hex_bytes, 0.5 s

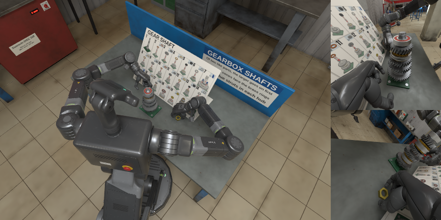R 73 1128 604, 0 100 0, -97 0 23, 26, tips 15 19 125, 15 75 125, 7 44 74, -10 40 66, -21 39 59. L -155 1048 768, -9 86 -50, -98 0 19, 39, tips 16 -10 115, 15 -84 116, 6 -44 74, -10 -40 66, -22 -39 60. Base. Camera 1924, -1 86 51, 100 1 0

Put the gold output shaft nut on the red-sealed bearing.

805800803800800800FFF80D8CF7DE81973C7DE8008007DE8008007D97FF7FF7ED800800800800800800970800800800800800800800800800800800800800800800800800800
